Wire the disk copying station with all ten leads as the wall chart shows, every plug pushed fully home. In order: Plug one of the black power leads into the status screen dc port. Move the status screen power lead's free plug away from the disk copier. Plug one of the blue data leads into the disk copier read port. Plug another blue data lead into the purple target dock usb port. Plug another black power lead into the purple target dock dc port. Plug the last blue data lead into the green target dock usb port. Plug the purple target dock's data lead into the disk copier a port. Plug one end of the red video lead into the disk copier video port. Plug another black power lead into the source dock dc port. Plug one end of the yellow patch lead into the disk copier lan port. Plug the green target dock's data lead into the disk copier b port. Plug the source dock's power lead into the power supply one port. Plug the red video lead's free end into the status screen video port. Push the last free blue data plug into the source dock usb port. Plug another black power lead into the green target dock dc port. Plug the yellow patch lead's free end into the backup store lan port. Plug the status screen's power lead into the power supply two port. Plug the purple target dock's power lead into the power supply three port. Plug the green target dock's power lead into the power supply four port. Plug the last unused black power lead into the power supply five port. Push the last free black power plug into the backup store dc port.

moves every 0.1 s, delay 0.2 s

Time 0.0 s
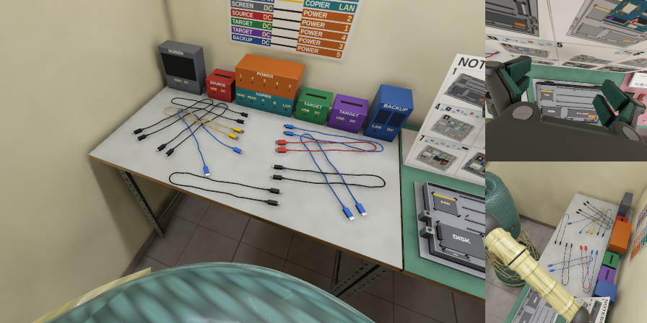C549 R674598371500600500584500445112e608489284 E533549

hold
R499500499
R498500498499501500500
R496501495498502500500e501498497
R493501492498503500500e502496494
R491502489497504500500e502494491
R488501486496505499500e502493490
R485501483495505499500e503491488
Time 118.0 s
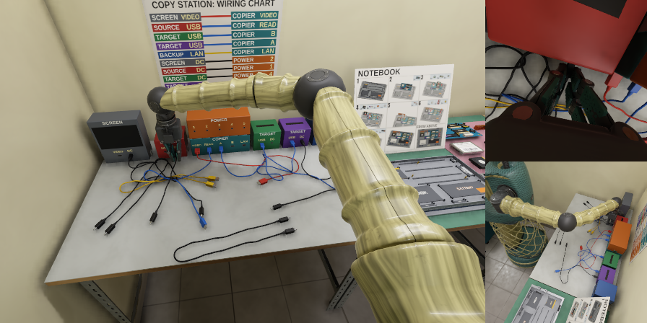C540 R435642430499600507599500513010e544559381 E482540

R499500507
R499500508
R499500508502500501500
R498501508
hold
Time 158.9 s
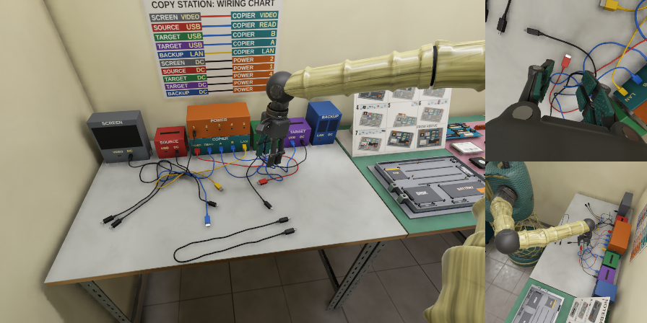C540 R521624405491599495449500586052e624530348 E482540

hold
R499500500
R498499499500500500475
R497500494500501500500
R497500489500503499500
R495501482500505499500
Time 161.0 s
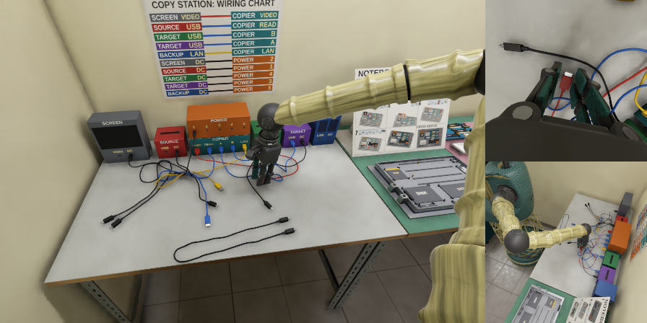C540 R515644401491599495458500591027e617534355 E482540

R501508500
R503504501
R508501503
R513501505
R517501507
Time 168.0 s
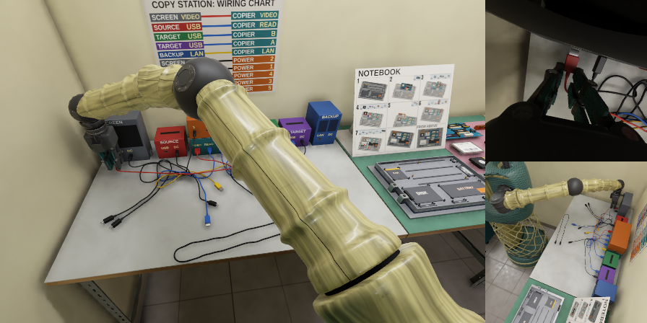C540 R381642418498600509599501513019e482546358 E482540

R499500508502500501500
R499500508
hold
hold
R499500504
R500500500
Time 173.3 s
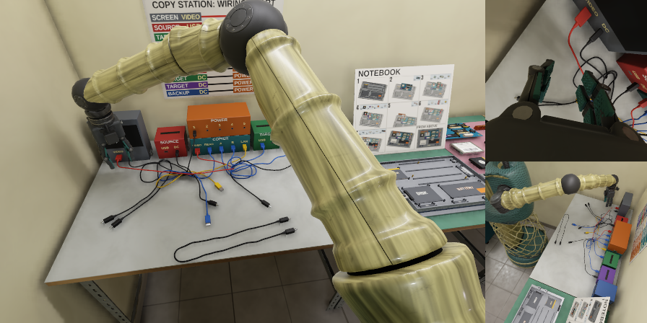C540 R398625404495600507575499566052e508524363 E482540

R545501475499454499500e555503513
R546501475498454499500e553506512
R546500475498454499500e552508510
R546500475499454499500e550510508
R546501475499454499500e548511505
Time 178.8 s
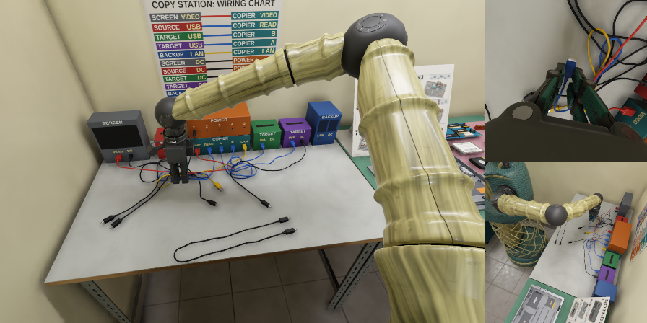C540 R447635394493600499495500600015e561531373 E482540

R476500526501548500500e464491496
R477500525501546500500e464492495
R479499524501543500500e464493495
R480502522501540500500e467496495
R483506519501534500500e470501496
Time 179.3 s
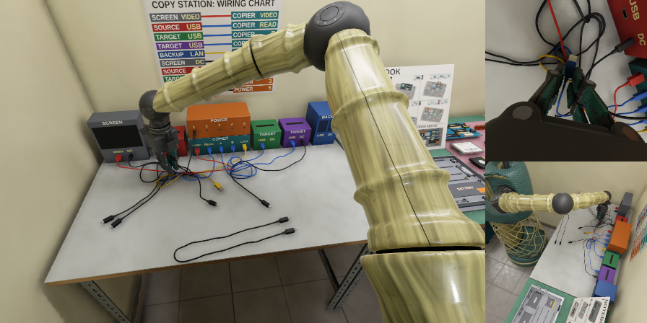C540 R434635408496600505573500569015e543527371 E482540

R486510515501528500500e475504497
R490511512501522500500e480505498
R492510508501516501500e485504499
R495510505501510501500e490505500
R497506502500505500500e494503500
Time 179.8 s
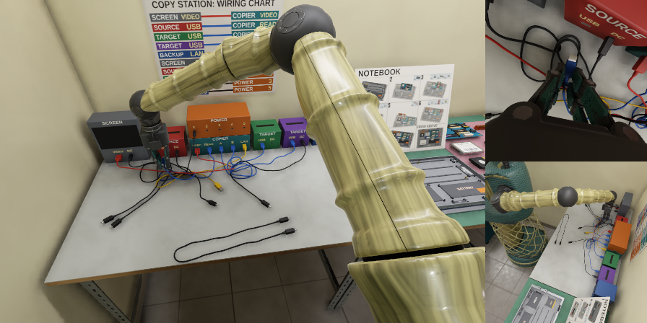C540 R427639416500600507598499521015e527528370 E482540

R499503500500502500500e498501500
R500500500
hold
hold
R500499503500500500490
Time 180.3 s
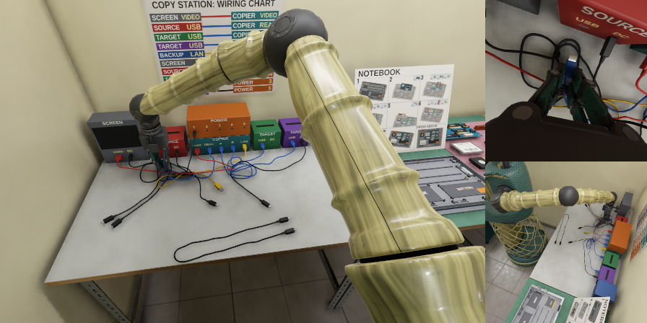C540 R425642417499600507599500514015e524529370 E482540

R499499508
R498499514
R497500519
R497500518e495512504
R498500514e497510503
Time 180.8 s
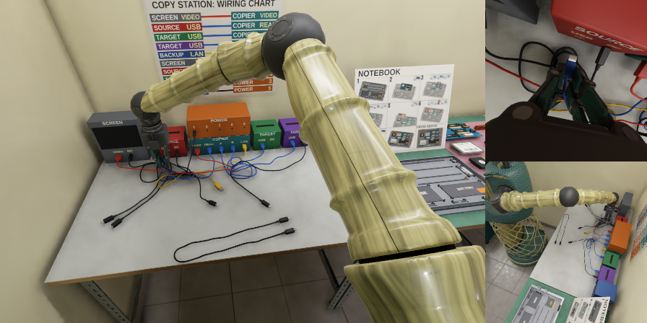C540 R425641422499600507599500514015e523531370 E482540

R498499511e497507502
R498499508
R499500506
R499500505501500500500
R499500505
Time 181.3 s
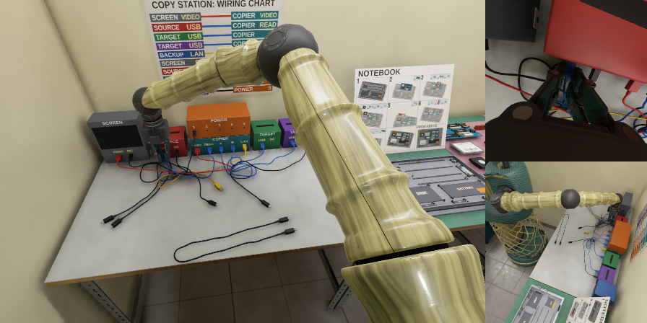C540 R424641428499600507599500514014e522535372 E482540

hold
hold
hold
R499500504
R499500505
R499500507502500500500
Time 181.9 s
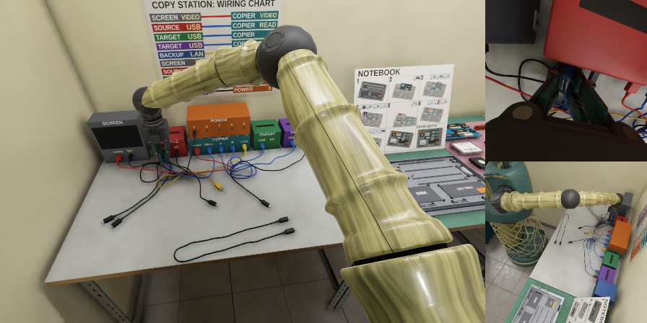C540 R424641429500600506599499514014e521536372 E482540

R499501509
R499501508
R499501508
hold
hold
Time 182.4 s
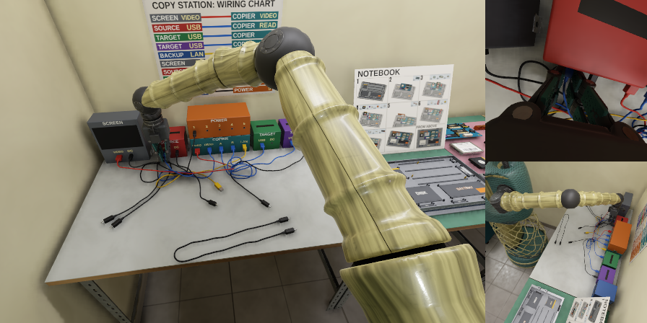C540 R424641430500600506599499514014e520536372 E482540

R499501506
R500500504
R500500502501500500500
R500500500500500500513
R500500499
hold
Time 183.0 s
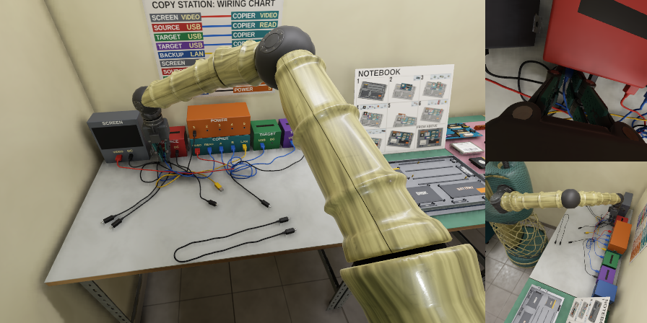C540 R424641429500600506599499514014e520536372 E482540

hold
R500499499
R499495498
R500488495
R501479491e507487497
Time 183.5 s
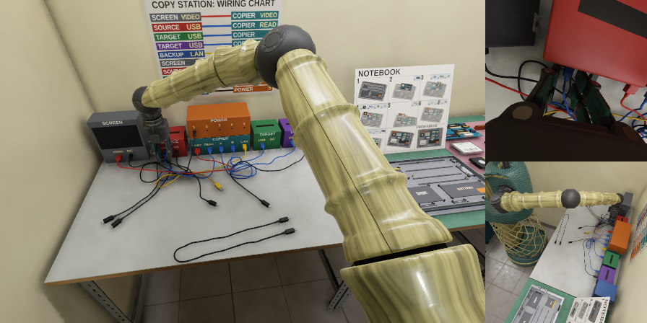C540 R424641429500600506599499514028e521536371 E482540

R502472486500499499500e510482495
R500470481500495500500
R498474477500491500524
R495482476499486500500
R492490476499480499500
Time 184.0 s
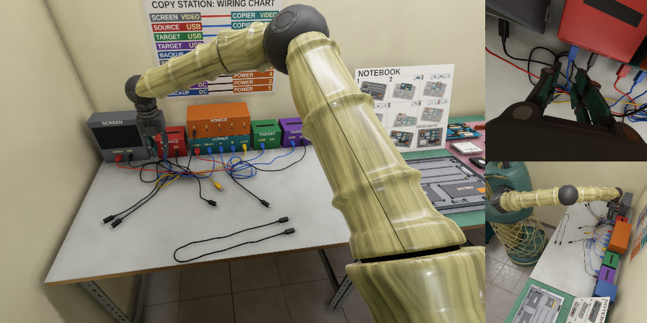C540 R424629422500600507598499519028e524527369 E482540

R489497474499474499500e503500501
R485500470500470500500e503504503
R483501465500464501500e502505503
R481500460499459500500e500506502
R480499458499457500500e498508503
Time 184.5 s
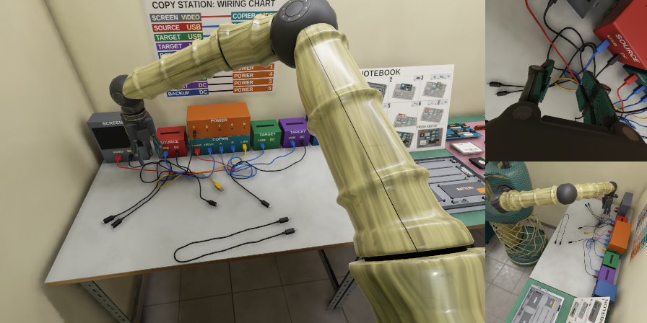C540 R418625408497600506580499560052e527524368 E482540

R479500457499455500500e496509503
R479500456499454500500e493510503
R479500456499455500500e491512503
R480500459499458500500e489513503
R482500462499461500500e488512502
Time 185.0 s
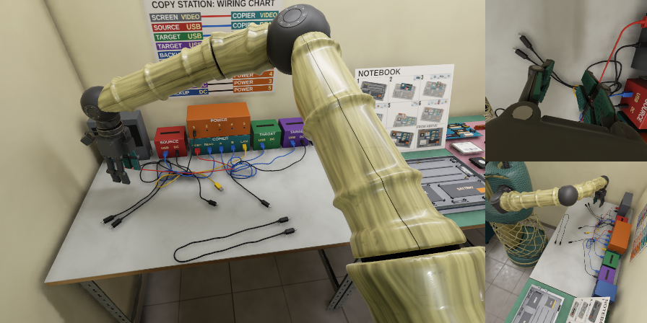C540 R407625385494600501510499599052e525528369 E482540

R485501467499466500500e489510501
R487500472499471500500e489510501
R489500477499476500500
R492500483500482500500
R495500488500488500500
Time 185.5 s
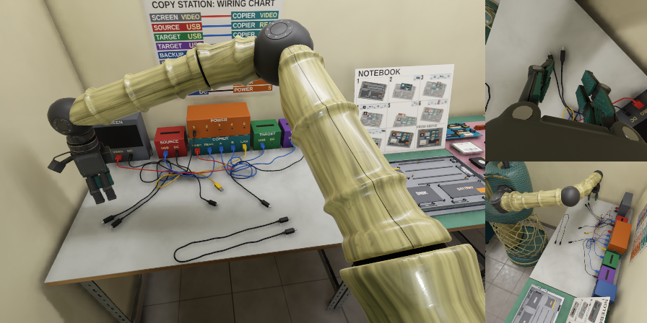C540 R399625367495600496448500586052e519533370 E482540

R497499492500493500500
R498500497499497500500
hold
hold
hold
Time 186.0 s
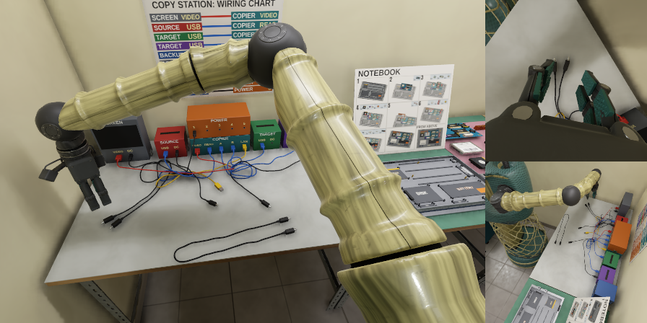C540 R397625362495600495435501576052e516534370 E482540

R499505498500500500466
R497513497e496509502
R494526494e491514502
R491535492e486517501
R491537492e486518501
R493534494e488517501
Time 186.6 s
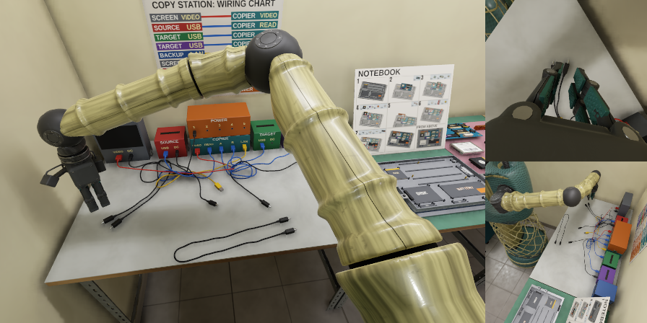C540 R395631361495600495435501576017e513538370 E482540

R497527497501500501500e492513501
R499520499e497511502
R500512500
R502507501
R506502504
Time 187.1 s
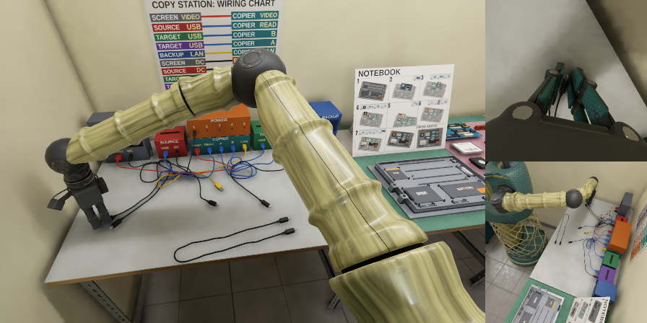C540 R393647358495600495435500576018e508546371 E482540

R511501508
R514501513
R515501514
R513501511e512501504
R509501508e510504504
